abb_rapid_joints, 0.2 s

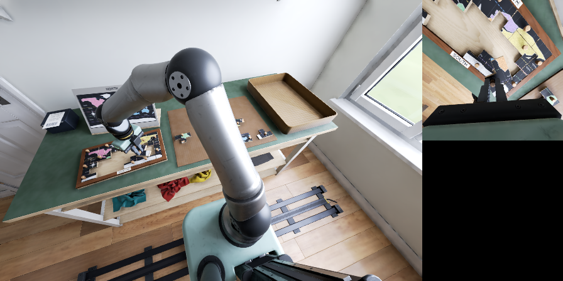R joints -17 31 32 100 -20 55 5, 429 342 87, 0 0 -100, 79 -61 0, 11. Torso joints 469. Base. Camera 3 128 631, 57 -18 -80, -30 -95 0
MoveAbsJ [-17.0,30.9,32.3,100.0,-19.8,54.8,5.1], vmax, fine, tool0;
g_MoveTo 10.8;
Set_torso [468.7];
Set_base [0.0,0.0,0.0];

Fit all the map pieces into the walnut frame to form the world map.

MoveAbsJ [-20.4,32.0,29.8,97.4,-18.8,55.5,14.1], vmax, fine, tool0;
g_MoveTo 0.0;
Set_base [0.0,0.1,0.0];
